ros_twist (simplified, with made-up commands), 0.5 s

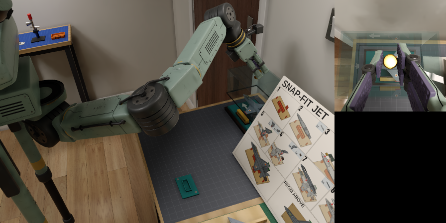R 900 -50 218, 58 -6 -81, -10 -100 0, 23. Base. Camera 338 -758 715, 24 76 -60, 93 -37 -9

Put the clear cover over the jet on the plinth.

twist: {linear: {x: 0.001, y: 0.000, z: -0.100}, angular: {x: 0.00, y: 0.00, z: 0.00}}
gripper: {position: 0.013}
cmd_vel: {linear: {x: 0.000, y: 0.000}, angular: {z: 0.000}}
